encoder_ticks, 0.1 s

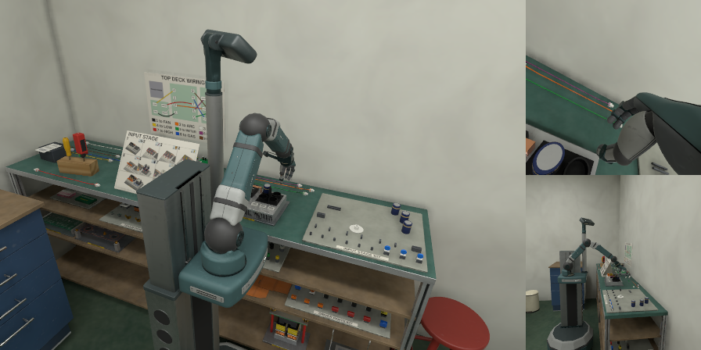R joints -89 33 94 15 14, 41 642 129, -14 3 -99, 20 98 0, 40, tips 15 19 124, 23 74 125, 6 74 125. Torso joints 608. Base. Camera 446 -719 867, -32 83 -45, 93 37 4
1030,2423,3116,2223,2207,40,15,19,124,23,74,125,6,74,125,608,0,0,2048

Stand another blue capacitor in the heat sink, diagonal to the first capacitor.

1031,2423,3117,2222,2207,40,15,19,124,23,74,125,6,74,125,608,31,0,2047
